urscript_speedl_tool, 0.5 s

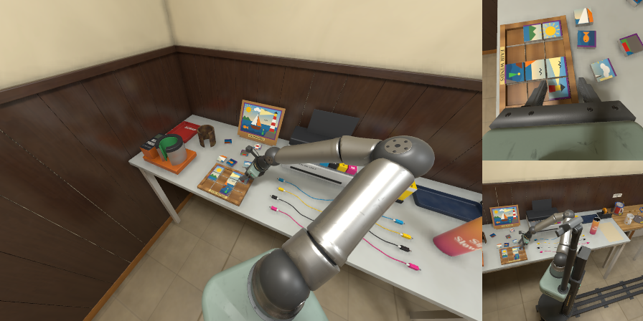R 20 628 530, -51 81 28, 48 0 88, 63. Base. Head -21 45. Camera 678, 0 71 71, 100 0 0

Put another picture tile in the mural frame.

speedl(in_tool([0.071, 0.234, -0.021, -0.70, -0.02, 0.99]), a=5)
rq_move(109)
set_base([0.000, 0.000, 0.000])
set_head([0.00, 0.00])
